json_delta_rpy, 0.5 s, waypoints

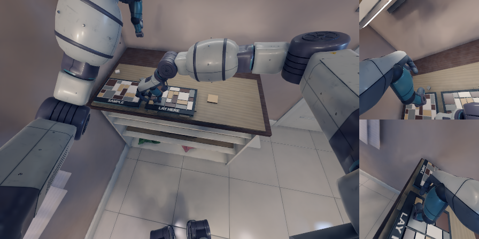R 713 63 44, -1 -1 -100, 35 94 -1, 16, tips 24 33 133, 26 83 135, 9 54 92. L 838 48 336, 0 0 -100, -100 0 0, 33, tips 23 -22 138, 24 -95 140, 9 -54 93. Base. Camera 200 -11 615, 54 -9 -84, -16 -99 0

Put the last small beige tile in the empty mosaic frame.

{"right": {"position": {"x": 6.4, "y": -8.8, "z": 47.8}, "rotation": {"roll": 0.0, "pitch": 0.0, "yaw": -7.0}, "grip": 0.22, "thumb": {"thumb_x": -0.5, "thumb_y": -8.7, "thumb_z": 2.0}, "index": {"index_x": -1.5, "index_y": 8.8, "index_z": 1.0}, "middle": {"middle_x": 0.0, "middle_y": 0.2, "middle_z": 0.3}}, "left": {"position": {"x": -0.2, "y": 0.0, "z": 0.2}, "grip": 0.28, "thumb": {"thumb_x": -0.2, "thumb_y": -0.1, "thumb_z": -0.2}, "index": {"index_x": 0.0, "index_y": 0.4, "index_z": 0.0}, "middle": {"middle_x": 0.0, "middle_y": 0.0, "middle_z": 0.1}}}
